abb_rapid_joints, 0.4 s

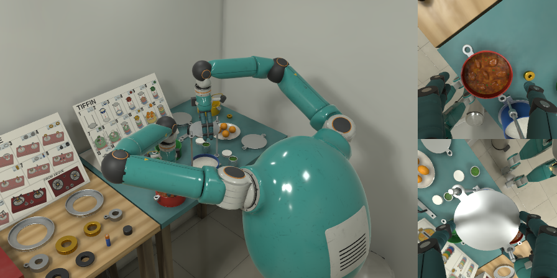R joints 129 32 -76 80 113 -98 -77, 445 53 1087, -3 -2 -100, -91 42 2, 109, tips 0 -64 146, 12 62 147, -12 62 147. L joints 107 83 -83 124 -80 80 38, 409 240 948, 1 0 -100, 91 -42 1, 126, tips 0 75 146, 12 -74 147, -12 -74 147. Torso joints 438. Base. Camera -633 823 1945, 66 -49 -57, -59 -81 0
T_ROB_R: MoveAbsJ [128.6,32.0,-75.5,80.2,112.9,-97.5,-77.2], vmax, fine, tool0;
T_ROB_R: g_MoveTo 109.0;
T_ROB_R: Set_thumb [0.0,-64.0,146.0];
T_ROB_R: Set_index [11.5,61.8,147.2];
T_ROB_R: Set_middle [-11.5,62.3,146.8];
T_ROB_L: MoveAbsJ [107.1,83.1,-83.2,123.7,-79.8,80.4,38.3], vmax, fine, tool0;
T_ROB_L: g_MoveTo 126.1;
T_ROB_L: Set_thumb [0.0,74.7,145.5];
T_ROB_L: Set_index [11.5,-74.1,146.7];
T_ROB_L: Set_middle [-11.5,-73.9,146.7];
Set_torso [438.4];
Set_base [0.0,0.0,0.0];

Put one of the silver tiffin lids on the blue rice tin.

T_ROB_R: MoveAbsJ [123.7,32.0,-79.5,86.2,109.0,-90.4,-74.5], vmax, fine, tool0;
T_ROB_R: g_MoveTo 94.1;
T_ROB_R: Set_thumb [0.0,-48.5,147.9];
T_ROB_R: Set_index [11.5,50.5,148.6];
T_ROB_R: Set_middle [-11.5,50.0,148.4];
T_ROB_L: MoveAbsJ [107.2,83.1,-83.1,123.8,-79.7,80.5,38.4], vmax, fine, tool0;
T_ROB_L: Set_thumb [0.0,74.8,145.4];
T_ROB_L: Set_index [11.5,-73.6,146.2];
T_ROB_L: Set_middle [-11.5,-73.5,146.2];
Set_base [-0.2,0.0,0.0];
